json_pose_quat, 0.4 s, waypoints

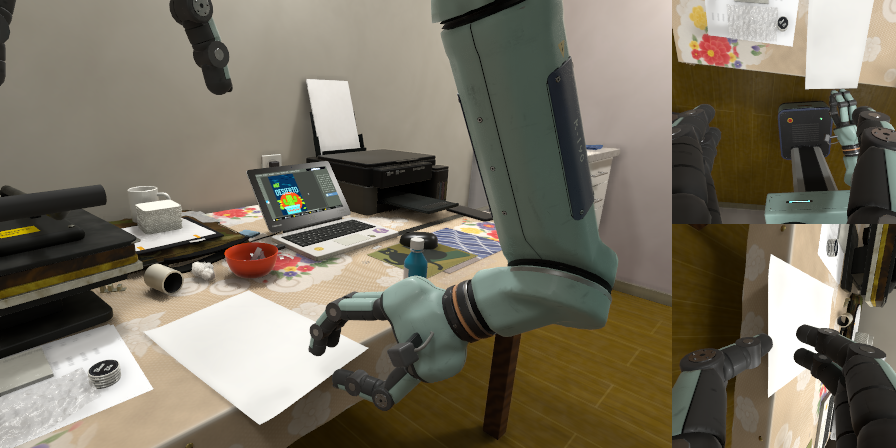R 519 -29 46, 80 13 -58, 59 -5 80, 26, tips 0 -25 177, 15 23 178, -15 23 178. L 592 162 387, 0 0 -100, 0 -100 0, 152, tips 0 92 177, 15 -91 178, -15 -91 178. Camera 238 325 362, 60 -75 -29, -78 -63 1
{"right": {"position": [0.519, -0.029, 0.046], "rotation": [0.270, 0.623, 0.635, 0.369], "gripper": 0.026, "thumb": [0.000, -0.025, 0.177], "index": [0.015, 0.023, 0.178], "middle": [-0.015, 0.023, 0.178]}, "left": {"position": [0.592, 0.162, 0.387], "rotation": [0.000, -1.000, 0.000, 0.000], "gripper": 0.152, "thumb": [0.000, 0.092, 0.177], "index": [0.015, -0.091, 0.178], "middle": [-0.015, -0.091, 0.178]}}

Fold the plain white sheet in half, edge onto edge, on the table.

{"right": {"position": [0.520, -0.027, 0.012], "rotation": [0.439, 0.568, 0.543, 0.436]}, "left": {"position": [0.592, 0.162, 0.388]}}
